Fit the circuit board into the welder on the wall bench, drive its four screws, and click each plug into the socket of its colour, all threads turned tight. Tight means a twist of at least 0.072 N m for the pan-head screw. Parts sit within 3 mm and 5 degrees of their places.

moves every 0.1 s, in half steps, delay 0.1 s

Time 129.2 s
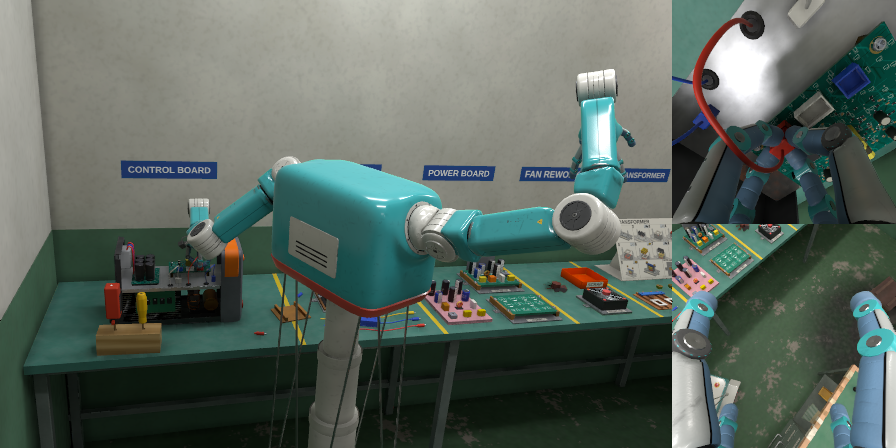C519 R651556559546574549533538413126t500427623i572500623m500572623r428500623e616575492 L390706713501600504404502472011t500511621i510500621m500486621r491500622e412654642

Li468500473m500533474
Lt500483488i475500480m500527481r528500478
Lt500499497i494500494m500509494r507500493
Lt500513501i513500501m500491501r487500500
Lt500516502i517500502m500487502r482500501
Lt500515503i519500503m500486502r481500502
Lt500506501i510500501m500492501r490500501
Li503500500m500497500
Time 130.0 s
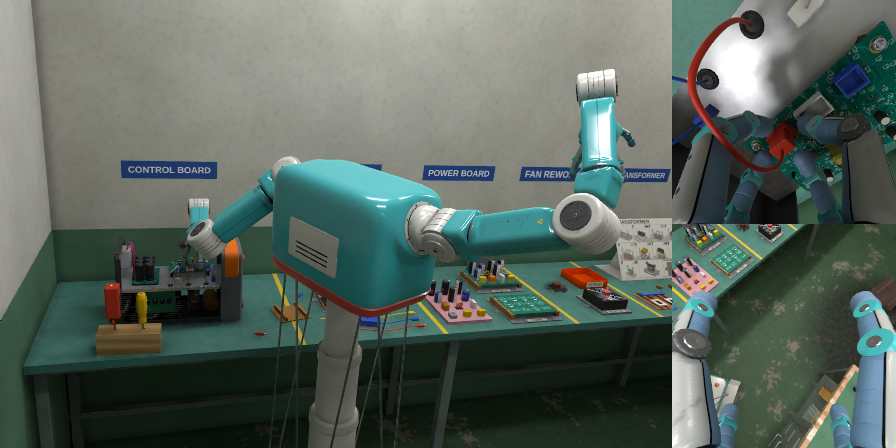C519 R651556559546574549533538413126t500427623i572500623m500572623r428500623e616575492 L390706713501600504404502472037t500526623i524500623m500476623r476500623e412654642

Lr501500500
Lm500501500r501500500
hold
L499484502
L497466501502498501500
L497450490509492499500
L498442476518486496500
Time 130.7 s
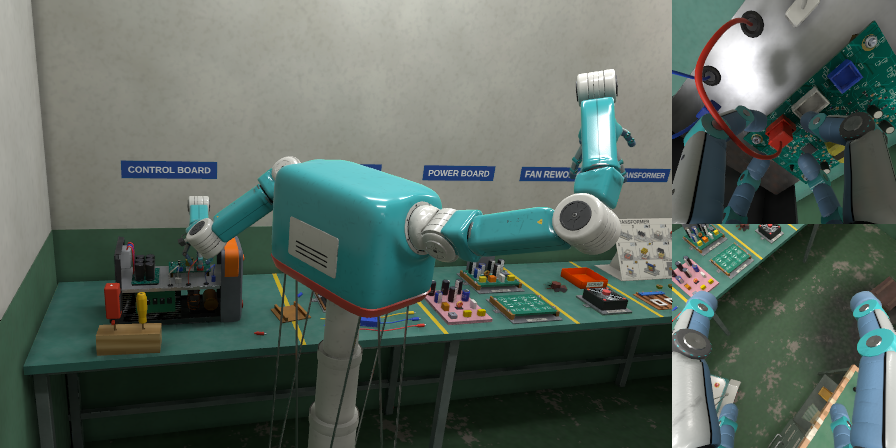C519 R651556559546574549533538413126t500427623i572500623m500572623r428500623e616575492 L390703714501600505404502472040t500527623i527500623m500473623r473500623e411653642

L484444456519480494500
L462454438513474492500
L452476438498472487500
L448502448485476482500
L458524464481482483500
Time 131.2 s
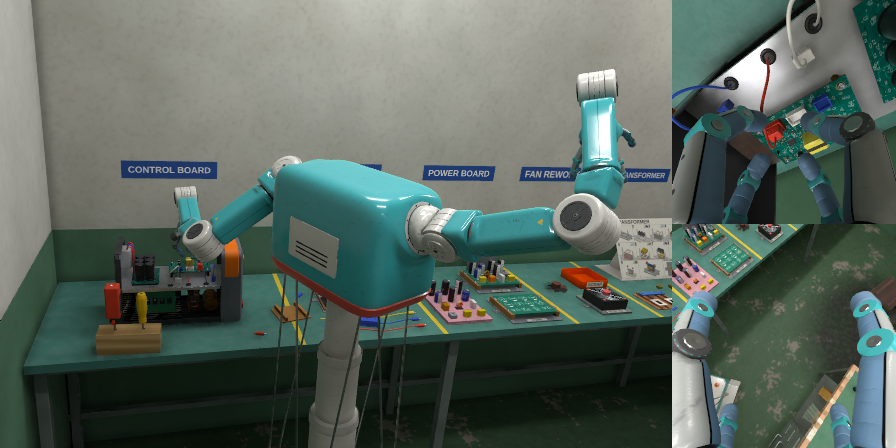C519 R651556559546574549533538413126t500427623i572500623m500572623r428500623e616575492 L383691702505599516412512454040t500527623i527500623m500473623r473500623e411650629

L470538477482488485500e493500525
L486546486488494492500
L495546496
L500542500
L500536500
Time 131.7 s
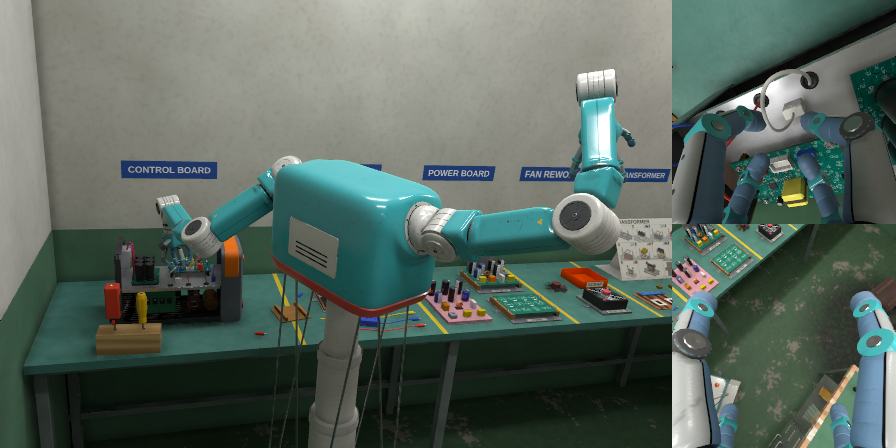C519 R651556559546574549533538413126t500427623i572500623m500572623r428500623e616575492 L377701696515599505419515444040t500527623i527500623m500473623r473500623e410650633

L500526500
L500514500
L500504500
hold
hold
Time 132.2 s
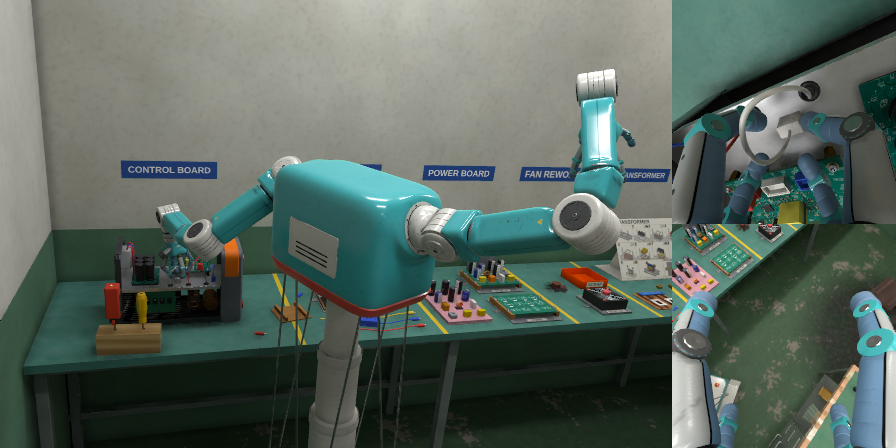C519 R651556559546574549533538413126t500427623i572500623m500572623r428500623e616575492 L377708695515599505419515444040t500527623i527500623m500473623r473500623e411652634

L498502499t500496500i496500500m500505500r504500500
L497506497
L497512497t500496500i496500500m500505500r504500500
L497514497t500496500i496500500m500505500r504500500
L497512497t500496500i496500500m500505500r504500500
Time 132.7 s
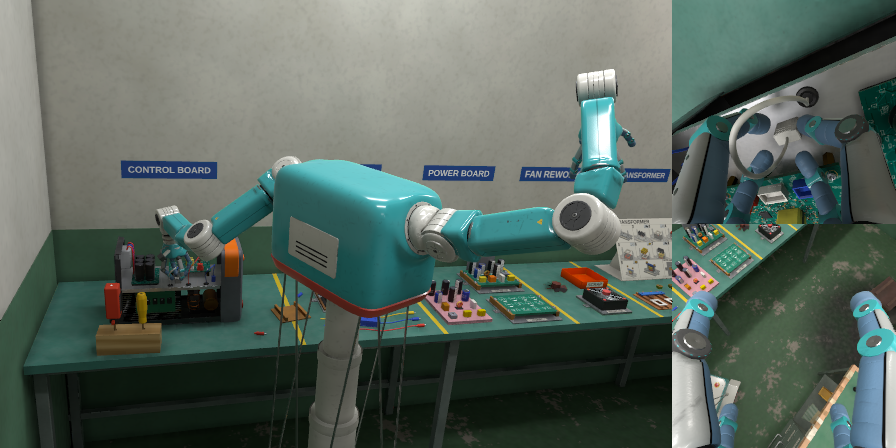C519 R651556559546574549533538413126t500427623i572500623m500572623r428500623e616575492 L376710695515599505419515444031t500523623i523500623m500478623r477500623e411652634

L499508497500502500500t500496500i496500500m500505500r504500500
L500504500500512500500t500496500i496500500m500505500r504500500
L500500500502522501500t500496500i496500500m500505500r504500500
L500498500504528501500t500501500i495500500m500503500r504500500
L500498500504528499500t500501500i495500500m500500499r504500500
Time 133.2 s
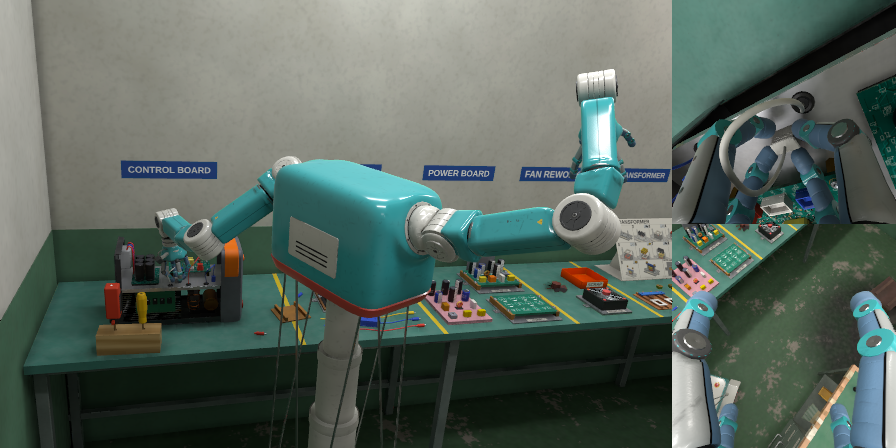C519 R651556559546574549533538413126t500427623i572500623m500572623r428500623e616575492 L376712695515599504413515453021t500518623i518500623m500483624r483500623e411652635

L500498500504528499500i495500500m500500499r505500500
L500498500504528501500i495500500r505500500e499500502
L499498502502518501500i495500500r505500500
Li495500500r505500500
Lt500499499i498500499m500501499r502500499
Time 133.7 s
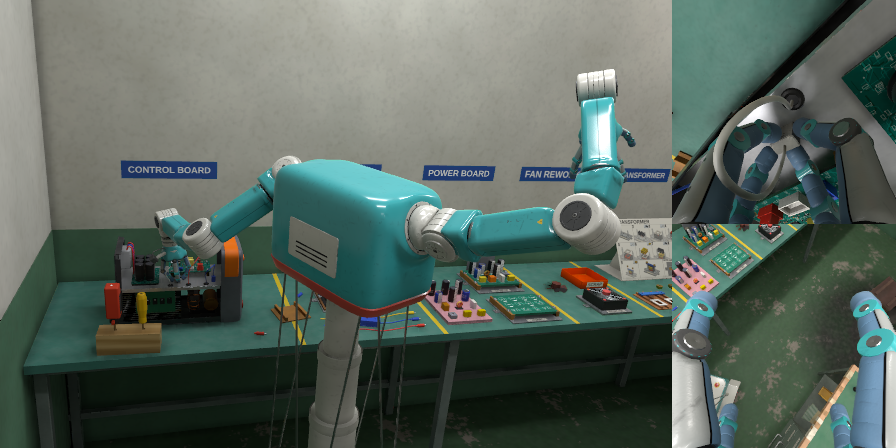C519 R651556559546574549533538413126t500427623i572500623m500572623r428500623e616575492 L376712695515599504405516473022t500519623i512500624m500483623r488500624e410651635

Lt500488495i484500491m500516492r516500491
Lt500479488i471500478m500529481r529500478
Lt500474483i465500468m500535472r535500468
L502496501i466500469m500534473r534500469
L503484503i466500470r534500470
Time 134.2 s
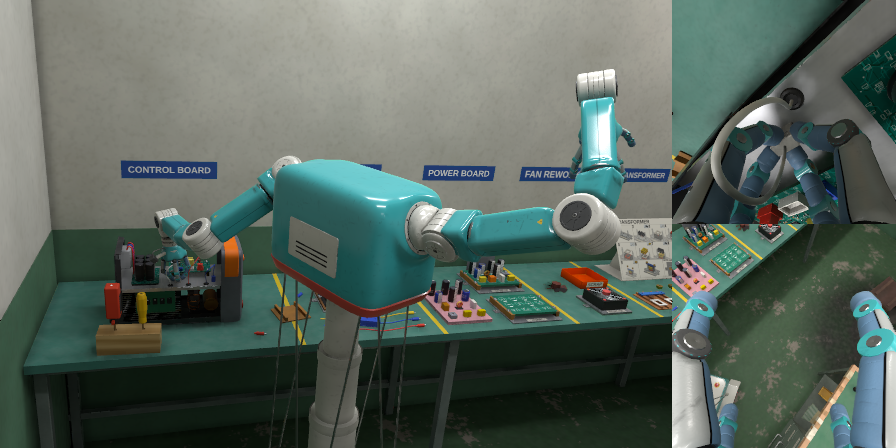C519 R651556559546574549533538413126t500427623i572500623m500572623r428500623e616575492 L376712695515599504405516473016t500516622i509500622m500487622r491500622e410651635

L504470512501498498500
L511458534502496494500
L521456556501494490500
L524470564501492490500
L522486559501492492500
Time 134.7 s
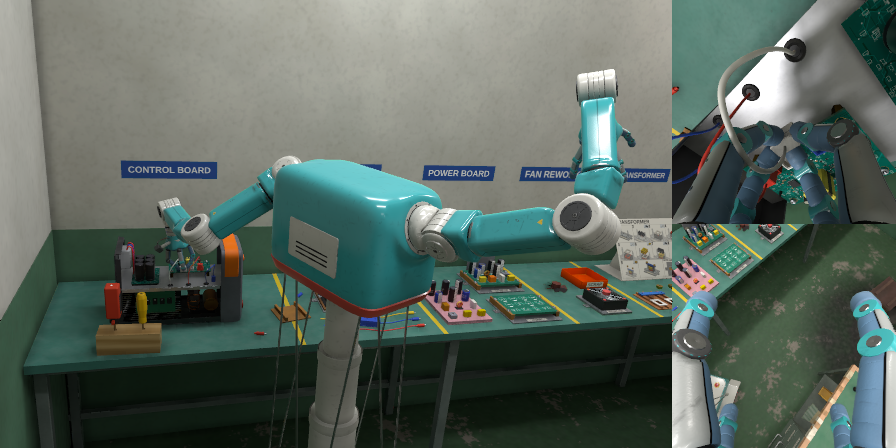C519 R651556559546574549533538413126t500427623i572500623m500572623r428500623e616575492 L379703703520598506407521470015t500516622i509500622m500487622r491500622e408649639

L515494541
L507498522501498498500
L504500508
L501500503
hold
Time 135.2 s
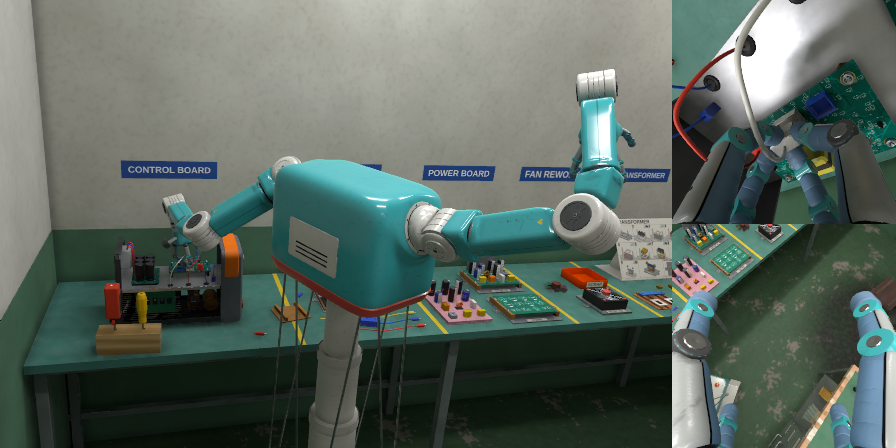C519 R651556559546574549533538413126t500427623i572500623m500572623r428500623e616575492 L382702711523597507409524467015t500516622i509500622m500487622r491500622e408649646

hold
L500502500500504500500
L500506500500506500500
L500506500500504500500
L500506500
hold
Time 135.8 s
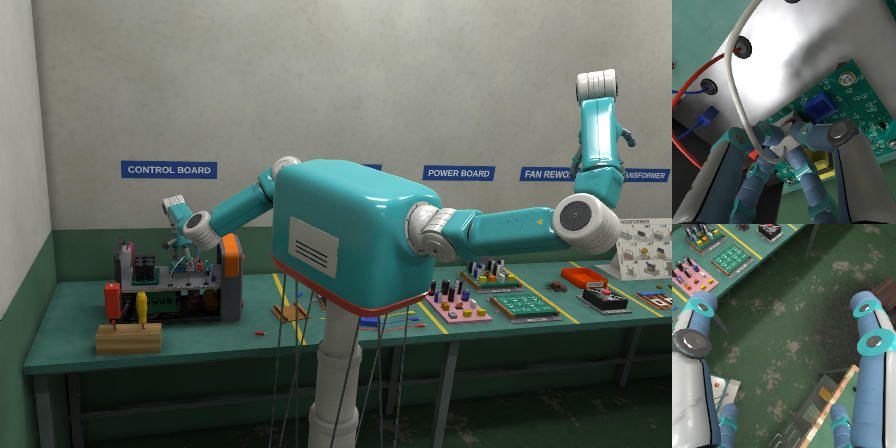C519 R651556559546574549533538413126t500427623i572500623m500572623r428500623e616575492 L382704711523597506408524470015t500516622i509500622m500487622r491500622e408649647

hold
hold
L500502500
L500506500
L500508500
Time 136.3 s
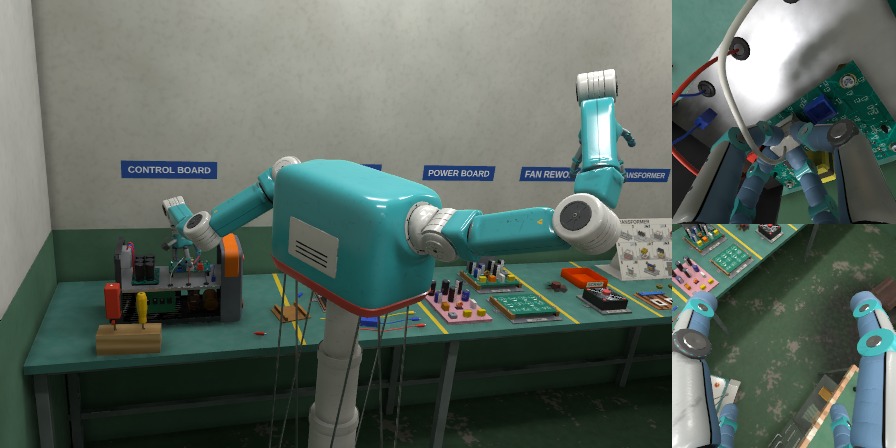C519 R651556559546574549533538413126t500427623i572500623m500572623r428500623e616575492 L382705711523597506408524470015t500516622i509500622m500487622r491500622e408650647

L502512501
L502516501
L502520501
L502524501
L503526499e511514506
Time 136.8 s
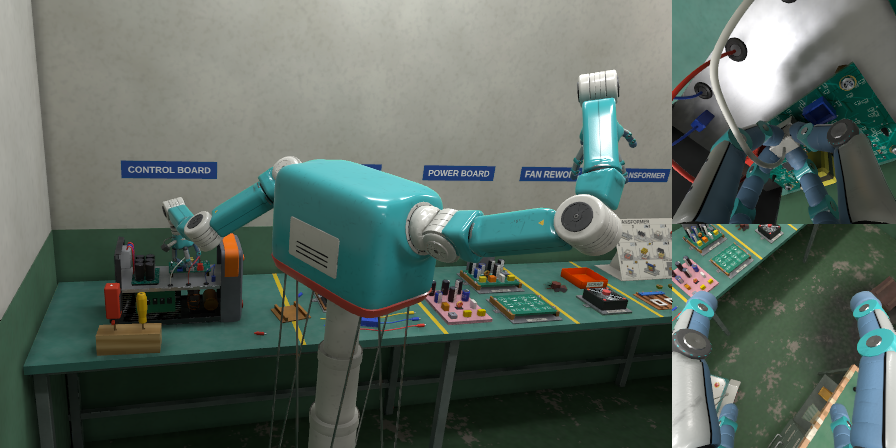C519 R651556559546574549532538413126t500427623i572500623m500572623r428500623e616575492 L382706711523597507408524470015t500515621i509500622m500486621r491500622e408650647

L503530499e511516506
L503534499
L497502503500500500500
hold
hold
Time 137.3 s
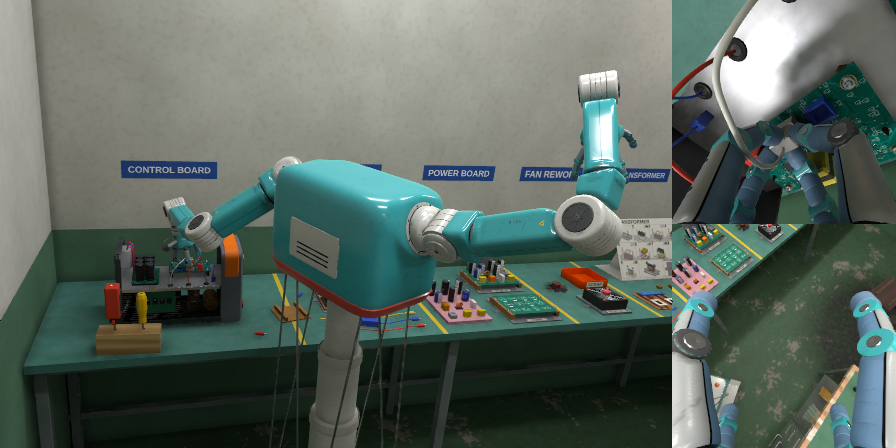C519 R651556559546574549533538413126t500427623i572500623m500572623r428500623e616575492 L382706711522597506407523470015t500514621i510500622m500486622r491500622e408650647

hold
hold
hold
L495498502
L495494502
hold
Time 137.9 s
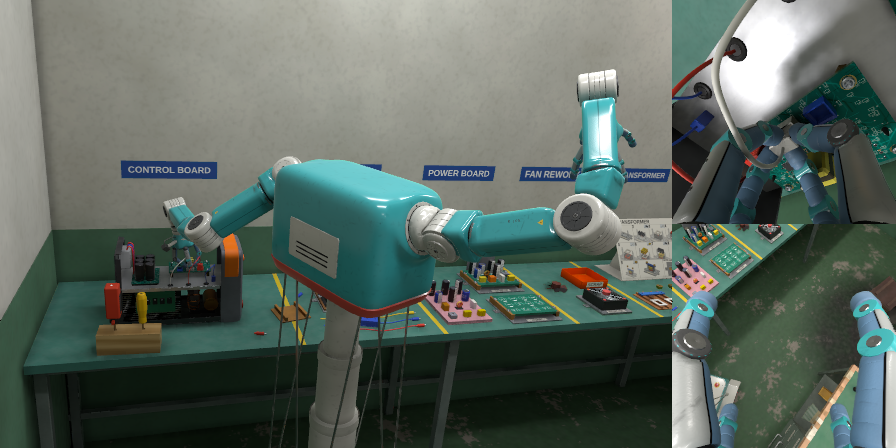C519 R651556559546574549532538413126t500427623i572500623m500572623r428500623e616575492 L382706711522597506407523470015t500515621i510500622m500486622r491500622e408650647

hold
hold
L500498500500500500500
hold
hold
hold
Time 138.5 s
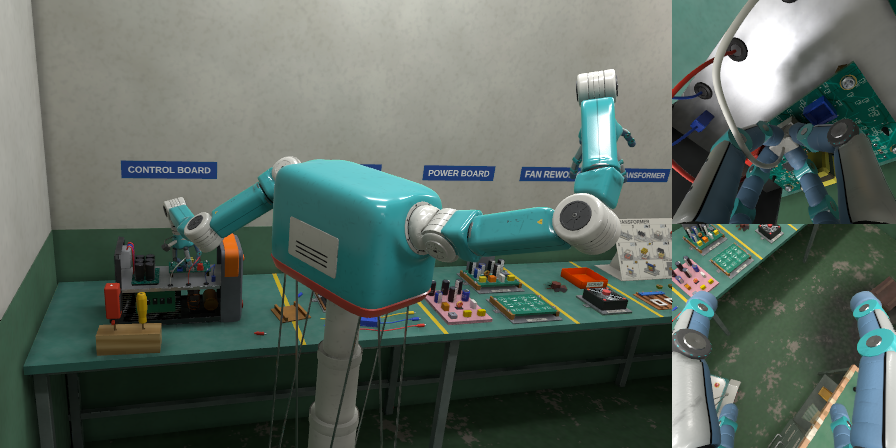C519 R651556559546574549533538413126t500427623i572500623m500572623r428500623e616575492 L382706711522597506407523470015t500515621i509500622m500486622r491500622e408650647

Lt500478486i468500472m500533474r532500473
Lt500487493i480500485m500522485r520500485
Lt500499500i500500497m500504497r499500497
Lt500506502i511500501m500494501r489500501
Lt500506502i512500501m500493500r488500501
Lt500506502i511500502m500493501r488500502
Lt500503501i505500501r487500503
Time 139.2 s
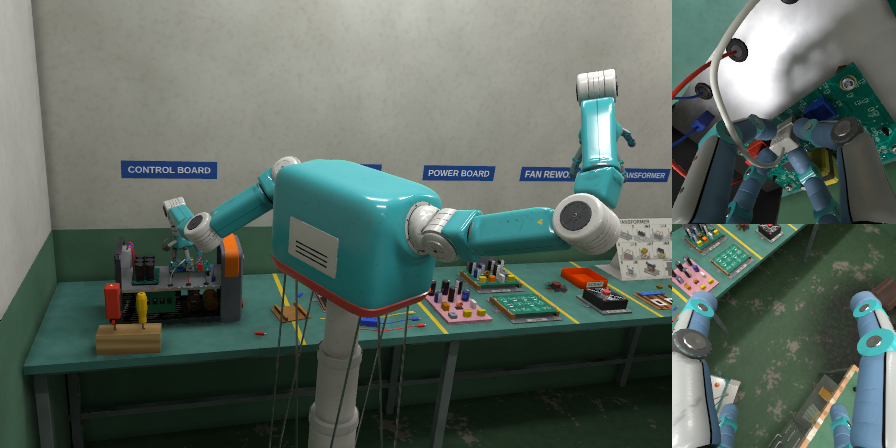C519 R651556559546574549533538413126t500427623i572500623m500572623r428500623e616575492 L382706711522597506407523470026t500520623i519500623m500481622r486500621e408650646

Lt500501500i501500500m500495501r487500503
Lt500499500r488500503
Lm500496501r489500503
L500496506r489500503
L498478512501502498500
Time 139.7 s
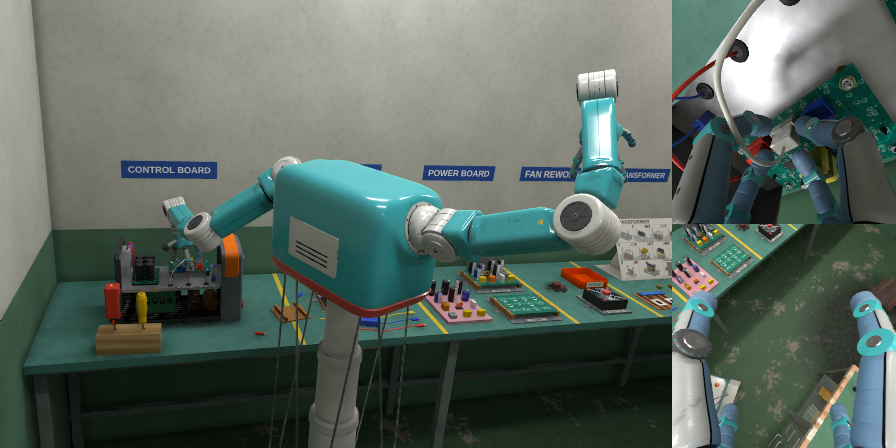C519 R651556559546574549533538413126t500427623i572500623m500572623r428500623e616575492 L382705711522597507407523470029t500521623i522500623m500479623r481500622e408650646

L496462524503506497500r489500503
L501462539507518492500m500501500
L509470548510528489500m500503500r502500500
L515482554513532488500r507500499
L524496553513532488500r508500498
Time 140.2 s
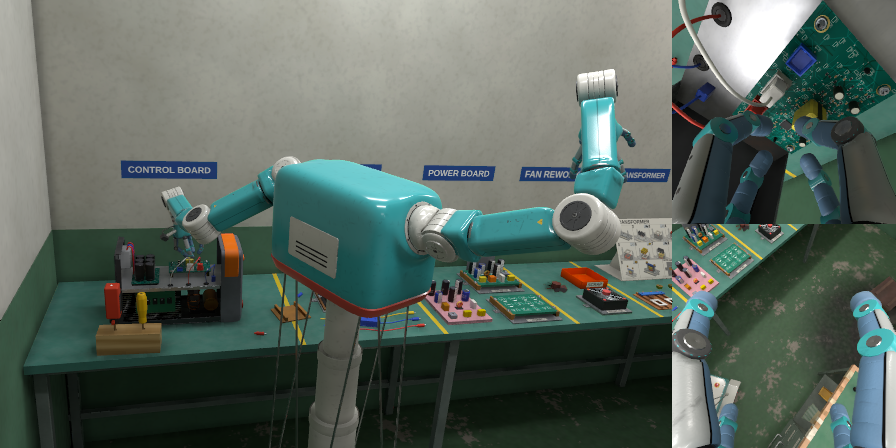C519 R651556559546574549533538413126t500427623i572500623m500572623r428500623e616575492 L383697720529595509406530486030t500521623i522500623m500477624r472500625e406646653

L535506544515532486500
L541510523517532487500
L542508489517528489500e515526482
L541506457513522492500e516532448
L533500431508512496500e512526424
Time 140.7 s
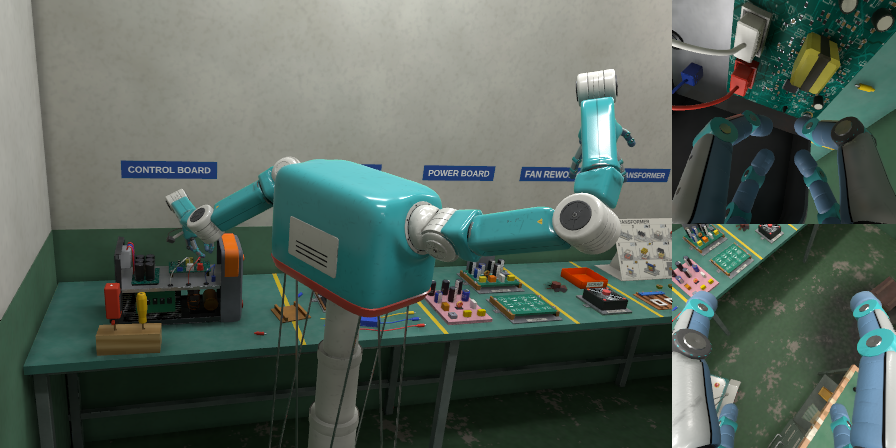C519 R651556560546574549533538413126t500427623i572500623m500572623r428500623e616575492 L393699725543590512410540518029t500521623i522500623m500479624r478500623e408648659

L526496420e511518415
L522498425e513514422
L519508439e515514440
L517526457
L516538474
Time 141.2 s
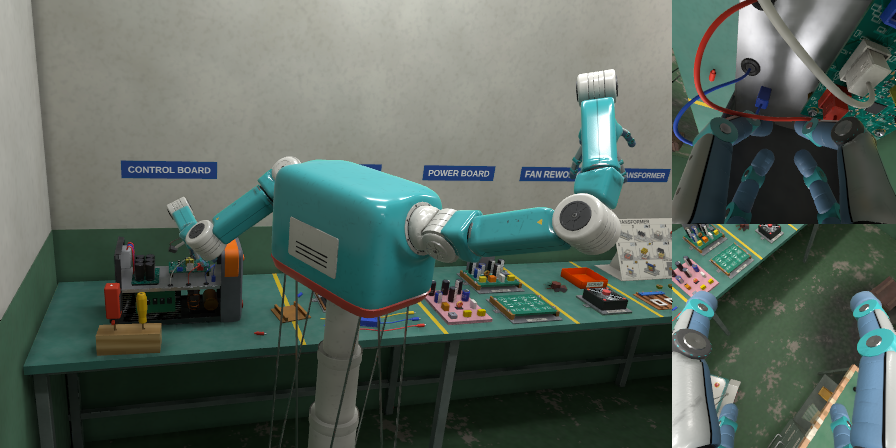C519 R651556559546574549533538413126t500427623i572500623m500572623r428500623e616575492 L399701707543589513411540522029t500521623i522500623m500479624r478500623e412653638

L512532489
L507522498
L502514501
L501508503
hold
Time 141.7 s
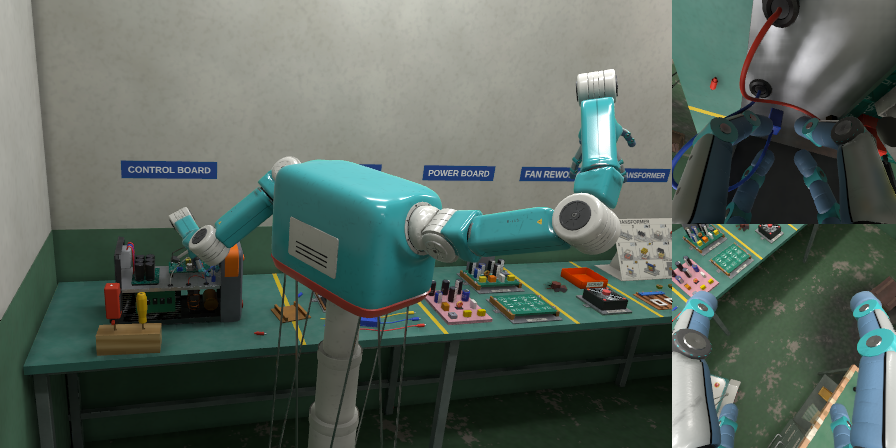C519 R651556559546574549533538413126t500427623i572500623m500572623r428500623e616575492 L402708705544589513411541521029t500521623i522500623m500479624r478500623e415656635

L500498500
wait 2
L505502498493488502500t500494500i495500500m500506500r505500500
L509506493486478504500
L514512490485472505500t500494499m500506499r505500500
L512516489485472505500t500494500i495500500m500507499r505500500
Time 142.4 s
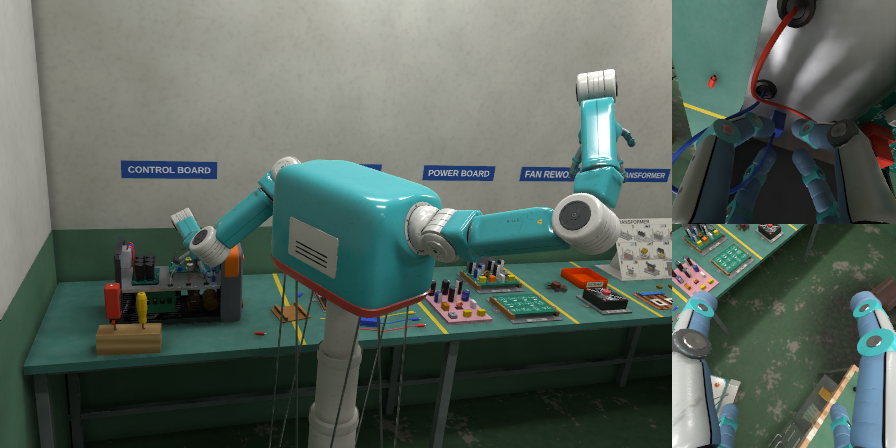C519 R651556559546574549533538413126t500427623i572500623m500572623r428500623e616575492 L403709704542590512409540512021t500517623i519500623m500482624r481500623e415657635

L509514493485472505500t500495500i495500500r505500500
L503508497485472505500t500495500i495500500m500505500r505500500e515512501
L503506499487472506500t500501500i495500500m500500499r505500500
L502504501487474506500i495500500r505500500
L502504501490482503500i500500499m500501499r505500500
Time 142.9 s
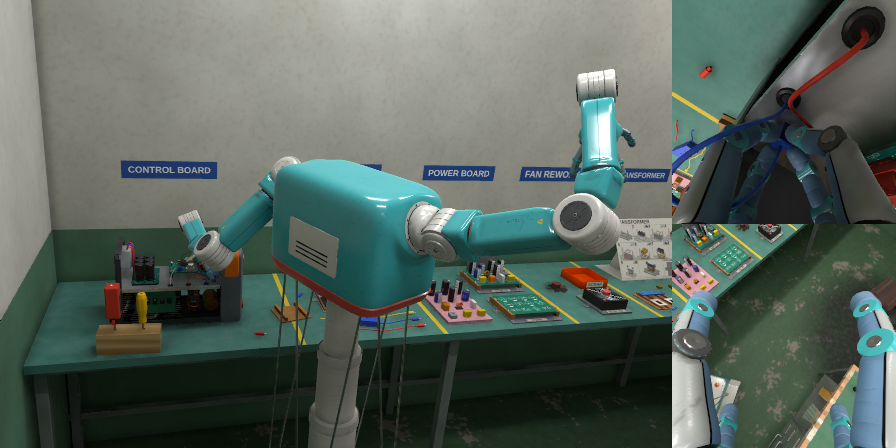C519 R651556559546574549532538413126t500427623i572500623m500572623r428500623e616575492 L404711703534594510408535483012t500511624i513500624m500486624r488500623e419660633

L500502500t500498499i498500499m500502499r502500499
Lt500488494i483500491m500517492r516500490
Lt500479487i471500479m500529480r528500478
Lt500475481i464500469m500536470r535500468
Lm500534471r534500469
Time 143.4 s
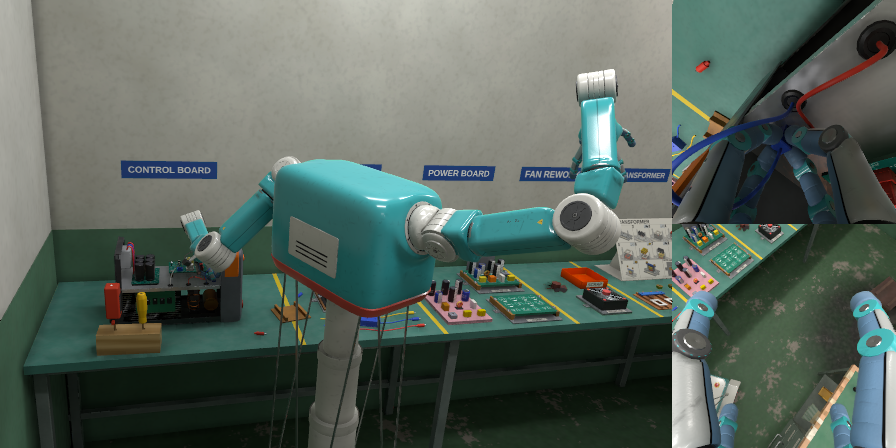C519 R651556559546574549533538413126t500427623i572500623m500572623r428500623e616575492 L404712703532594508409533474009t500510622i510500623m500487622r491500623e419660633

Li466500470
L498490499t500481487i472500478m500528479r528500478
L492472499i471500478
L480448497t500483489i474500481m500526482r525500481
L470424496503500499500
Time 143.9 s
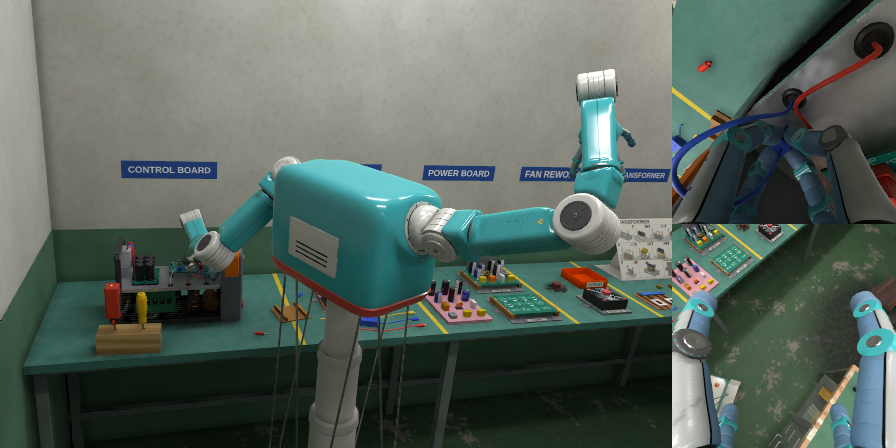C519 R651556559546574549533538413126t500427623i572500623m500572623r428500623e616575492 L404710702532594508409533474008t500509622i510500622m500488622r491500622e418659633

L456416499503500497500
L444422508501500496500e463464521
L433442517501500496500
L423470526
L420502529501500498500
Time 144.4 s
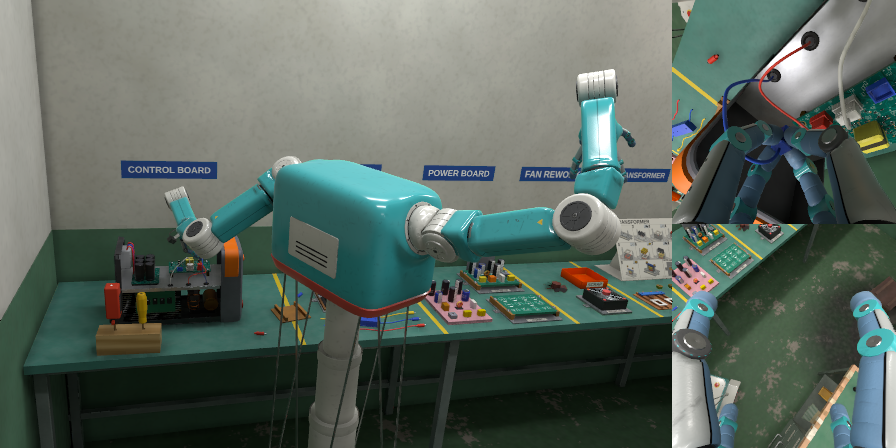C519 R651556559546574549533538413126t500427623i572500623m500572623r428500623e616575492 L391691703534594510410535475008t500510622i510500622m500488622r491500622e409650636

L426530525503498499500
L445548519503498499500t500480487i471500478m500529479r528500478
L466556511t500478484i468500474m500531475r531500474
L485546505t500476482i466500470m500534472r533500470
L496528501t500478484i468500474m500531475r531500474
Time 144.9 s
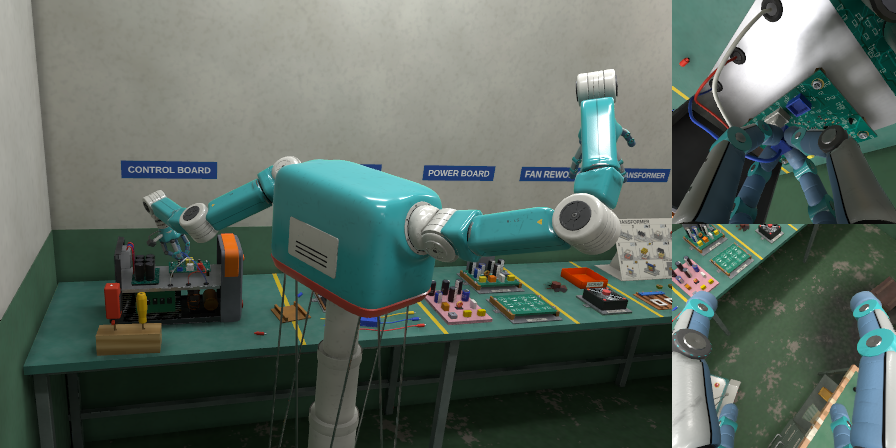C519 R651556559546574549533538413126t500427623i572500623m500572623r428500623e616575492 L374699709536593512411538475008t500509622i510500622m500488622r491500622e404644651

L498510499t500483489i474500482m500525483r525500482
hold
L500500500i474500481r525500481
hold
hold
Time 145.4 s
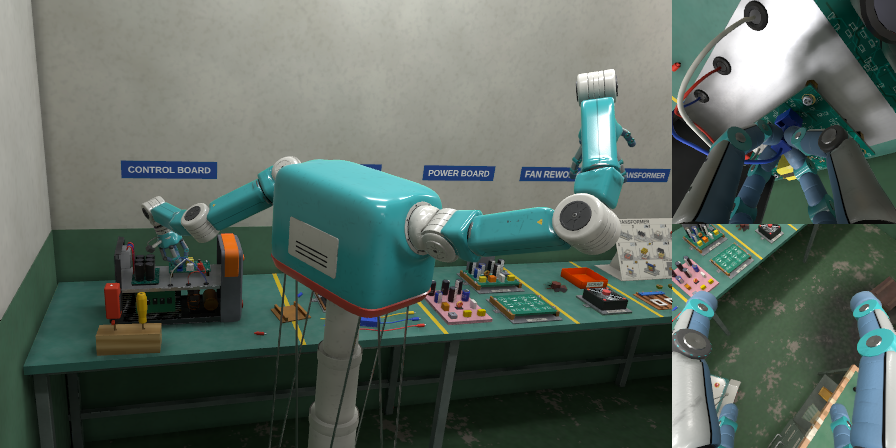C519 R651556559546574549533538413126t500427623i572500623m500572623r428500623e616575492 L373703709535593512411537474008t500510622i510500623m500488622r491500622e405645652

L499498497498506506500
L498498495497510509500
L498500495498508506500
L499502497
L498504499
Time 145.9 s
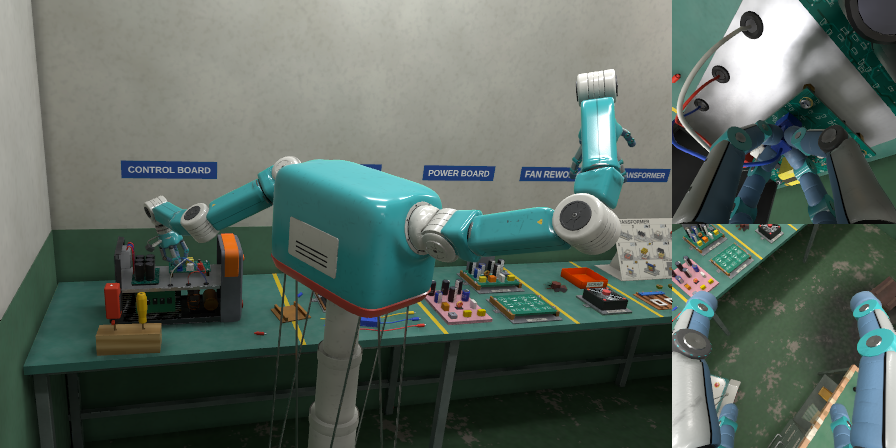C519 R651556559546574549533538413126t500427623i572500623m500572623r428500623e616575492 L373704709532594509408533478008t500510622i510500623m500488622r491500622e405645651

L500504500
Le506508502
hold
hold
hold
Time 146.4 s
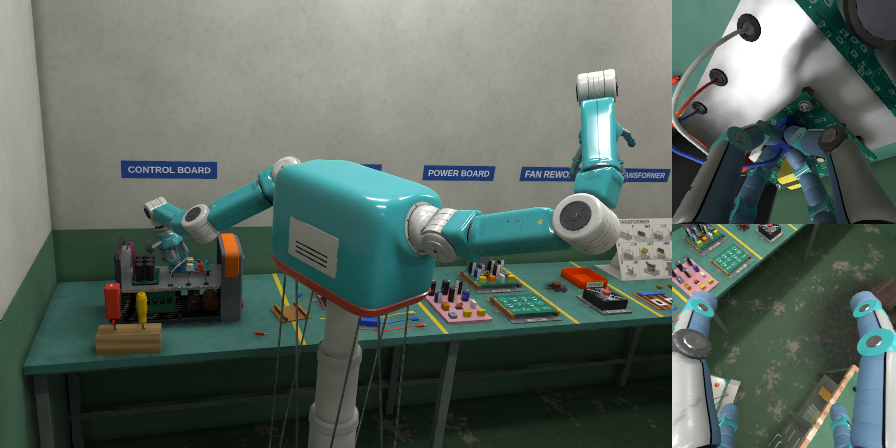C519 R651556559546574549533538413126t500427623i572500623m500572623r428500623e616575492 L373705709532594509408533479008t500510622i510500623m500488622r491500622e405646652

L500502500
L500506500
L500508500
L499510497
L499512497t500480486i471500477m500529479r528500478
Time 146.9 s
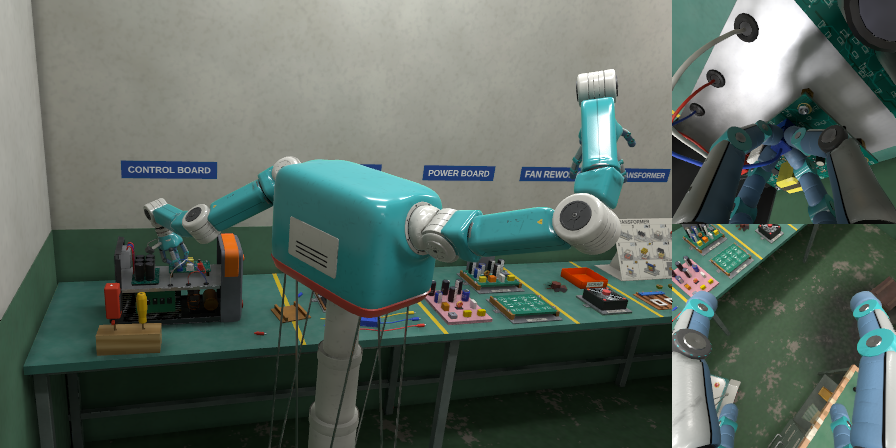C519 R651556559546574549533538413126t500427623i572500623m500572623r428500623e616575492 L373706709532594509408533479008t500509622i510500622m500488622r491500622e405646652

L499516497t500478484i468500474m500531476r531500474
L499520497t500476482i466500470m500534472r533500470
L501524498
L501528498i466500471
L501534498r533500471
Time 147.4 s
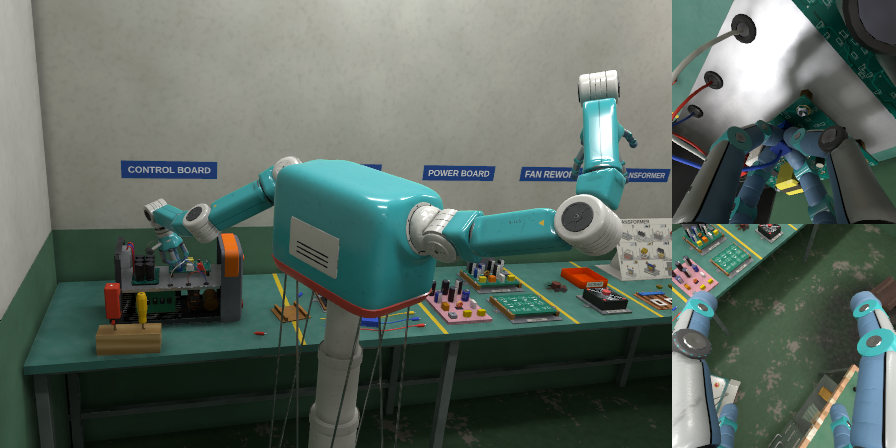C519 R651556559546574549532538413126t500427623i572500623m500572623r428500623e616575492 L373706709532594509408533479007t500509621i510500622m500488622r491500622e405646653

L501538498
L497502503500500500500
hold
hold
hold
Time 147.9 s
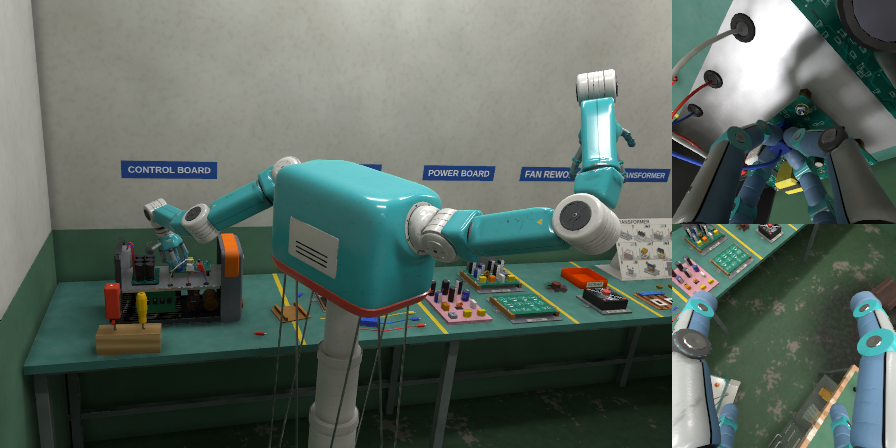C519 R651556559546574549533538413126t500427623i572500623m500572623r428500623e616575492 L373706709532594509408533479007t500509621i510500622m500488622r491500622e405646653

L497506503500500500500
hold
L497502501
L497498501
L497496503
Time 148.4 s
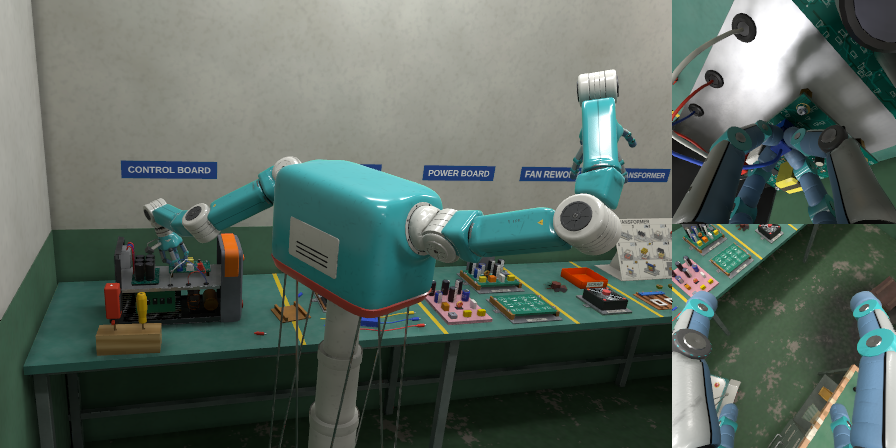C519 R651556559546574549532538413126t500427623i572500623m500572623r428500623e616575492 L373706709532594509408533479007t500509621i510500622m500488622r491500622e405645653

hold
hold
L497498501501500503500
L499498502500498513500
L501496503502494520500
L501500503501496515500
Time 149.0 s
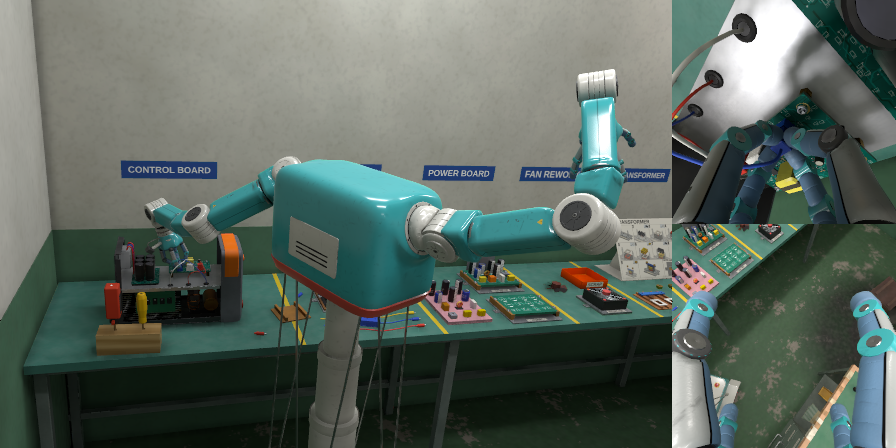C519 R651556559546574549533538413126t500427623i572500623m500572623r428500623e616575492 L373706709529595509407530478007t500509622i510500622m500488622r491500622e405646651

L499504502
L499508502
L499510502
L499514502
L499518502
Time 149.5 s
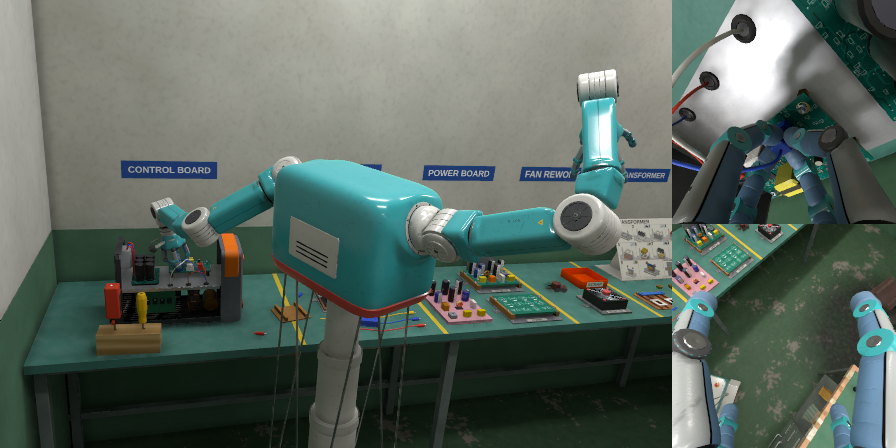C519 R651556559546574549532538413126t500427623i572500623m500572623r428500623e616575492 L373706709522597509406524477007t500509622i510500622m500488622r491500622e406647648

L499522502
L499526502
L499528502
L499532502
L499536504
